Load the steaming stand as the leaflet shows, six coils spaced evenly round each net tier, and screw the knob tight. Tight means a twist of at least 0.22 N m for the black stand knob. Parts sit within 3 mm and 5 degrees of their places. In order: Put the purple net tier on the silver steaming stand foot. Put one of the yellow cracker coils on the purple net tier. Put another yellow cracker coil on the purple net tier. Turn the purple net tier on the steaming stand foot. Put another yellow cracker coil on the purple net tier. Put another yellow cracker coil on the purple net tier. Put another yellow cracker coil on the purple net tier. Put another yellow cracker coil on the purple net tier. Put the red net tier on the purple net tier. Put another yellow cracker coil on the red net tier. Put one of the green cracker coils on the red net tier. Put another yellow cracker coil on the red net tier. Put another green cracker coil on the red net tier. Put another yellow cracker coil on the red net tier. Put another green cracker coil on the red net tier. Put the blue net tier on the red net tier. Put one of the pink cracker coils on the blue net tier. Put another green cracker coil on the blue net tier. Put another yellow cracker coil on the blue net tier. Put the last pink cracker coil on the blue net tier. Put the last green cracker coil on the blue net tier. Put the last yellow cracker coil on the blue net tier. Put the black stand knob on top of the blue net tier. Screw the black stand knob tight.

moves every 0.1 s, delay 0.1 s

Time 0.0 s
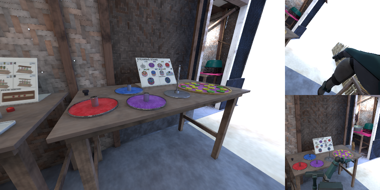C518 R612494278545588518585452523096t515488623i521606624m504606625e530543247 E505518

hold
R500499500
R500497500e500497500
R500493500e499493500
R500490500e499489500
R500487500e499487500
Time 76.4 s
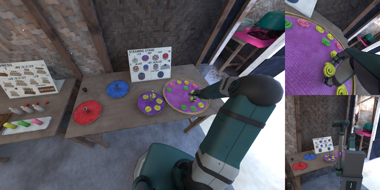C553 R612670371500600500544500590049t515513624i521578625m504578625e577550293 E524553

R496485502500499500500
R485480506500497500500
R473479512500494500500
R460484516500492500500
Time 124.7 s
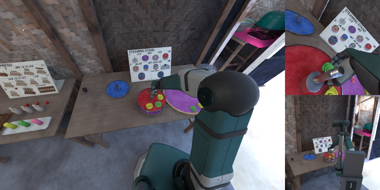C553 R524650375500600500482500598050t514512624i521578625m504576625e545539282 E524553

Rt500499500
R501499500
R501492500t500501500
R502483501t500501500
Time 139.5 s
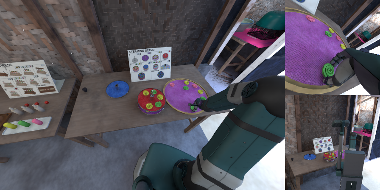C553 R607669348500600500548500587048t515514624i521578625m504576625e574541281 E524553

R497463501
R489456503500498500500
R480454505500495500500
R467463507500492500500
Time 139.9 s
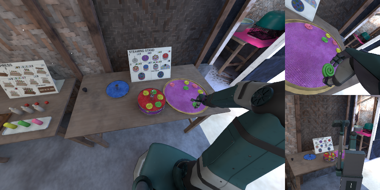C553 R605654349500600500547500588048t515514624i521578625m504576625e568535271 E524553

R456474508499490500500
R449487507499488500500
R445495506500487500500
R443500503500487501500
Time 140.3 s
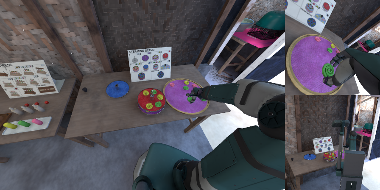C553 R589642352501600500534500594048t515514624i521578625m504576625e559531261 E524553

R442501501500487501500
R442501498500486501500
R442501495500486501500
R442500491500486501500
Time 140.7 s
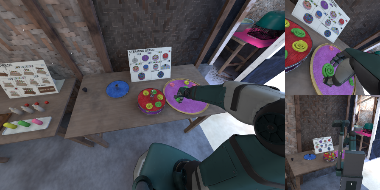C553 R566642352501600500515500599048t515514624i521578625m504576625e555530258 E524553

R442500488500486501500
R443501485500486501500
R444501482500485501500
R445501478500485501500
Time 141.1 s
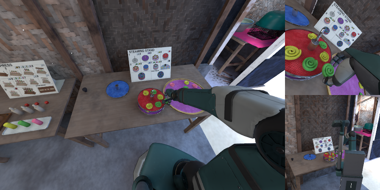C553 R543642347501600500494500600048t515514624i521578625m504576625e551529254 E524553

R446500478499485501500
R445501487499486501500
R445501502500487501500
R451501520500490501500
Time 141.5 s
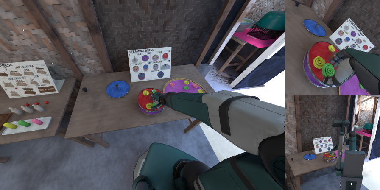C553 R521642340501600500473500596048t515514624i521578625m504576625e549529251 E524553

R459502533500494501500
R469509535500497501500
R477515528
R487518516
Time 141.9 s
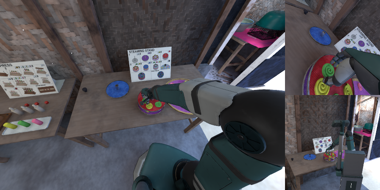C553 R505643351501600500463500593048t515514624i521578625m504576625e543532265 E524553

R495517506
R498511501
R499505500
hold
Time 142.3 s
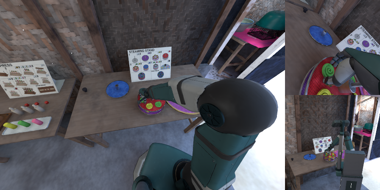C553 R501650356500600500462500593048t515514624i521578625m504576625e539535272 E524553

R500501500500500500500
R501500499
R501500498
hold
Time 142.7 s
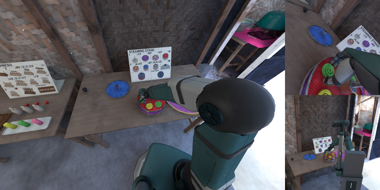C553 R501650356500600500462500593048t515514624i521578625m504576625e539535272 E524553

R500499499
hold
hold
hold
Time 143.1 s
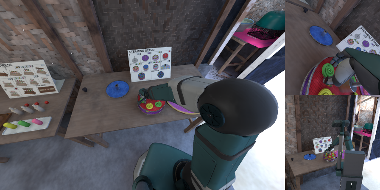C553 R501650355500600500462500593048t515514624i521578625m504576625e540535272 E524553

R500499501
R500498501
R500499501
R500501501
hold
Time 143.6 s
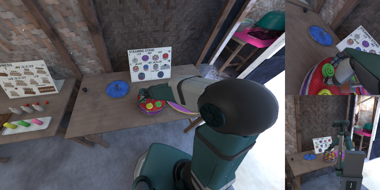C553 R501649355500600500462500593048t515514624i521578625m504576625e540535272 E524553

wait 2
Rt500508499i500494499
Rt500503500i500498500m500499500
Rt500499500i500501500m500501500
Rt500498500i500503500m500503500
Ri500502500m500502500
hold
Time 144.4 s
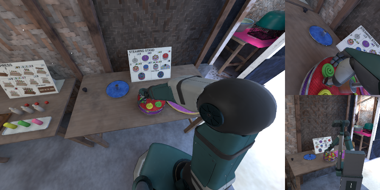C553 R501650356500600500462500593052t515512624i521580625m504578625e539535272 E524553

R500498500t500501500m500502500
R500492501
R498485503500501501500
R490482512500504504500
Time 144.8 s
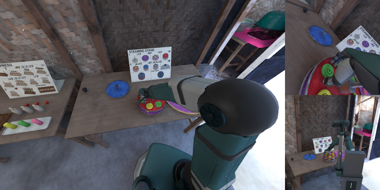C553 R501648356500600500462500593053t515512624i521581625m504580625e540535272 E524553

R481484523500507507500
R473492532499510510500
R467498536500511512500
R465500537500511513500
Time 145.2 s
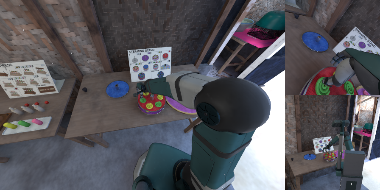C553 R493642365490600500472497596053t515512624i521581625m504580625e538536275 E524553

R463500537500511514500
R463501536499511514500
R462501535499511514500
R461501534499511514500
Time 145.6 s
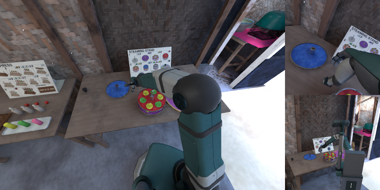C553 R477642381472596502489495599053t515512624i521581625m504580625e530544286 E524553

R460501533499510514500
R460501532499510514500
R461503529499509514500
R469514523499507512500
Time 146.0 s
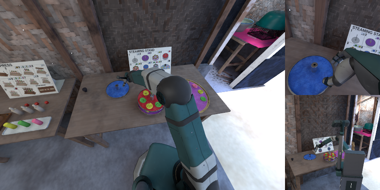C553 R459642395453588504505498600053t515512624i521581625m504580625e522555296 E524553

R479524515499505508500
R489524508
R497519502501501502500
R501511500
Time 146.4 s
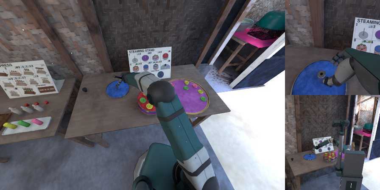C553 R449650402444583506512501599053t515512624i521581625m504580625e517566303 E524553

hold
hold
hold
R495507500500499500500
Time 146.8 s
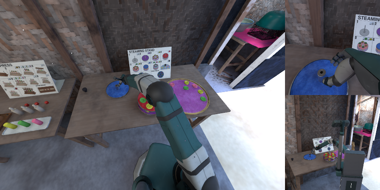C553 R449653403443582507513500599053t515512624i521581625m504580625e516567304 E524553

R489515501
R485522502500498500500
R484523502500498500500
R487520501
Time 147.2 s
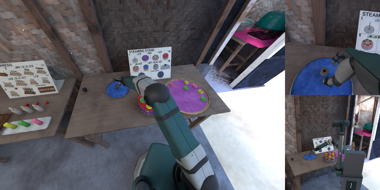C553 R445658403443582506511500599053t515512624i521581625m504580625e514572305 E524553

R490515500500499500500
R495507500
hold
hold
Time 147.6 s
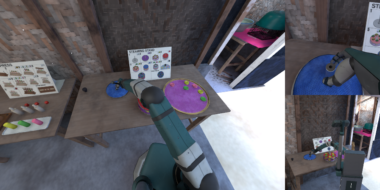C553 R440665403443582505509500600053t515512624i521581625m504580625e511579307 E524553

hold
Rt500506500i500494500m501494500
Rt500512500i500488500m501488500
Rt500512500i500488500m500488500
Rt500511500i500489500m500490500
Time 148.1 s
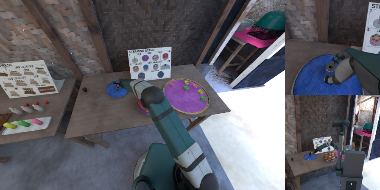C553 R441665403443582505509500600037t515520624i521572625m504572625e511579307 E524553

Rt500503500i500495500m500495500
Rt500499500i500499500m500499500
R500500500t501513496i500492497m500497498
Rt503526492i499484495m500493497
Rt503532488i499481493m500490496
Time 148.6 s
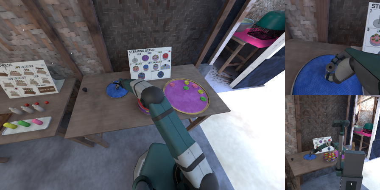C553 R441665403443582505509500600025t515526624i521566625m504566625e511579307 E524553

Rt503530489i499481493
Ri499479493m501489497
Ri499480493
Rt503527491i500481494m501490497
R500498500t503522493i500485495m500492497
R500492500t503520494i500487496m500493497
R499482500t502517495i499488497m500494498
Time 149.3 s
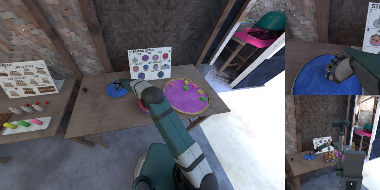C553 R441664403443582505509500600024t515527624i521566625m504566625e511579307 E524553

R500469499t502515496i499489497m500495498
R500459499t501514496i499490497
R500450500
R500446500t502516496i500489497
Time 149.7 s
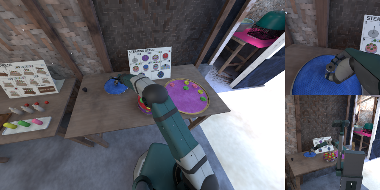C553 R440650403443582505509500600024t515526624i521566625m504565625e513572305 E524553

R501444499t502519495i500487496m501494498
R504444498t502521494i499486496
R513447496500501500500m501493498
R523451493500502500500
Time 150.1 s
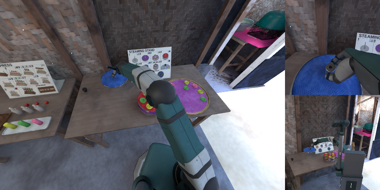C553 R442626403443582505510500600024t515526624i521566625m504565625e516563299 E524553

R534462489500503500500t502520494
R543473485500504500500i500487496
R549485482499505499500t502519495m500494498
R551494479499505499500t502518495
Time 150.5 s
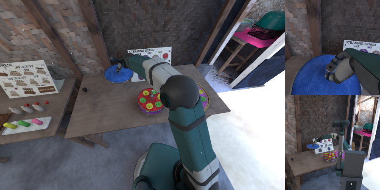C553 R458612398443582509515500599024t515526624i521566625m504565625e525549290 E524553

R551499477500505499500i499488496
R551500476500505499500
R551500474499506499500
R550501472499506499500
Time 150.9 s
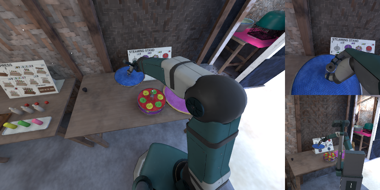C553 R480611388445582514523499597024t515526624i521566625m504565625e536538278 E524553

R549501470499506499500
R548500468499506499500
R546500467499506499500
R544501466499506498500
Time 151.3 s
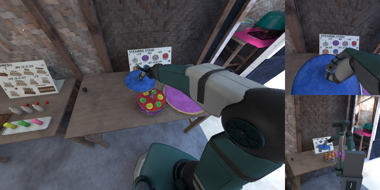C553 R500611375447583518532500595024t515526624i521566625m504565625e545531263 E524553

R540501467499505498500
R535501470499505499500
R526503477499504499500
R516506486
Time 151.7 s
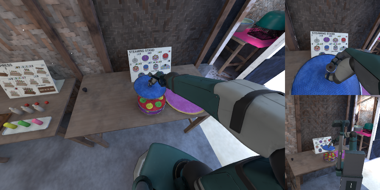C553 R516611361449583522539500592024t515526624i521566625m504565625e551529247 E524553

R508505494499501499500
hold
hold
hold
R501502500500499499500
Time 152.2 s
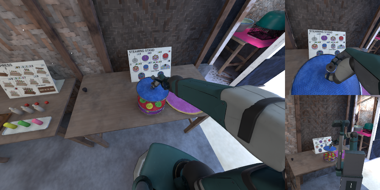C553 R519613359450584522541500591024t515526624i521566625m504565625e552528244 E524553

R501505499500498498500
R501506499
R501507500499499499500
R500507500
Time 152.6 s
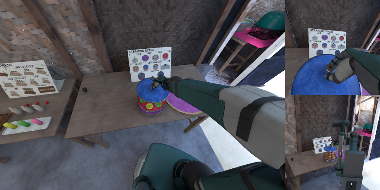C553 R519614358452585521539499592024t515526624i521566625m504565625e551528244 E524553

R500506500500500500500
hold
hold
hold
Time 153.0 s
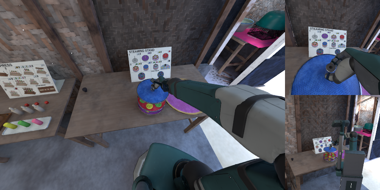C553 R519617358452585520539500592024t515526624i521566625m504565625e551528246 E524553

R500509500
R500518500
R500525500
R500528500
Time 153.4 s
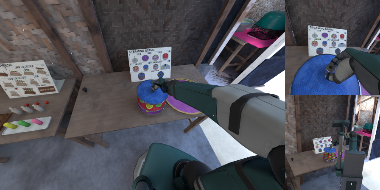C553 R519621359452585520539500592024t515526624i521566625m504565625e551529249 E524553

R500523500
R501516499
R501508499
hold
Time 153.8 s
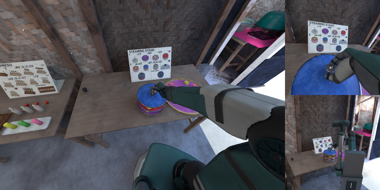C553 R519631358452585520539500592024t515526624i521566625m504565625e549529255 E524553

hold
R500500500t501514497i500491498m500495498
Rt500505499i500497499m500498499
Rt500499500i500501500m500501500
Rt500497500i500503500m500503500
Rt500495500i500505500m500505500
Rt500484500i500517500m500517500
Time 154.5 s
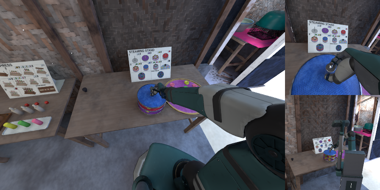C553 R519631358452585521539500592029t515523624i521568625m504567625e549530256 E524553

Rm500517500
Rt500490500m500512500
Rt500497500
hold
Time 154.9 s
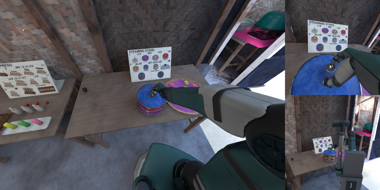C553 R519632358452585520539500592060t515509624i521584625m504585625e549530256 E524553

R501499499
R507495497500501500500
R513490494500503500500
R520481491500504500500
R524472491500505500500
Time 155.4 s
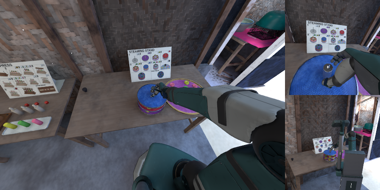C553 R522629357452585522541500591060t515509625i521584625m504585626e550529253 E524553

R521467500500503498500
R517470512499501496500
R516490528498498493500
R518511539498496490500
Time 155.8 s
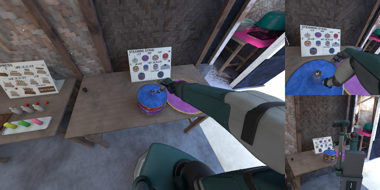C553 R530617358456587524545499589060t515509625i521584625m504585626e552528243 E524553

R521522544498495489500
R524522544498495489500
R526522542497495490500
R527522541497495490500
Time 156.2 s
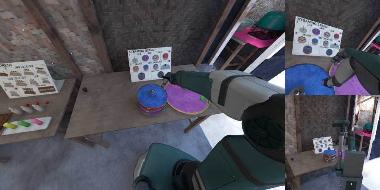C553 R539624375468593517538496592060t515509625i521584625m504585626e551531263 E524553

R529523541498494490500
R531522540498494490500
R533522539497495491500
R534522538497495491500
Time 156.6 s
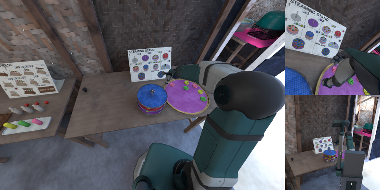C553 R551633392481598510529496596060t515509625i521584625m504585626e553539282 E524553

R534522536498495491500
R535522535498495492500
R535525532497495492500
R532530527497495493500
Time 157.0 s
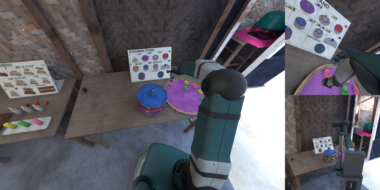C553 R566643408493600504521498598060t515509625i521584625m504585626e558551299 E524553

R523535519499497495500
R513537510500498497500
R506531504
R502521501
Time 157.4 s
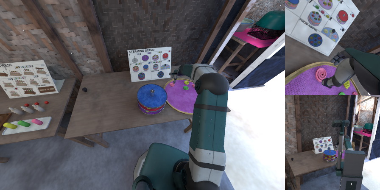C553 R575657416500600500516500599060t515509625i521584625m504585626e563564310 E524553

R501511500
hold
hold
hold
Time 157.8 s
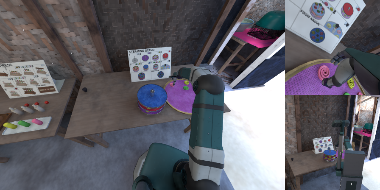C553 R576663416500600500516500599060t515509625i521584625m504585626e563567312 E524553

R499507499t500498500i500502500m500502500
R499515498
R499518499
R499514500
